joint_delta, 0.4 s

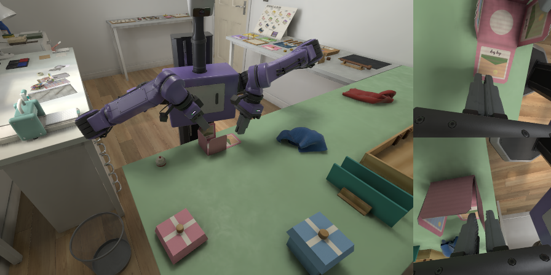R joints 88 49 122 122 -29 -104 9, 357 -59 78, -8 53 -85, -98 -21 -4, 15. L joints 141 43 66 118 107 85 -37, 393 74 53, 4 -25 -97, -98 -22 2, 4. Torso joints 495. Base. Camera 984 -209 519, -76 20 -61, 25 97 -1

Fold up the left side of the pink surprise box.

R500500499499501498499485 L536439460524458591495496
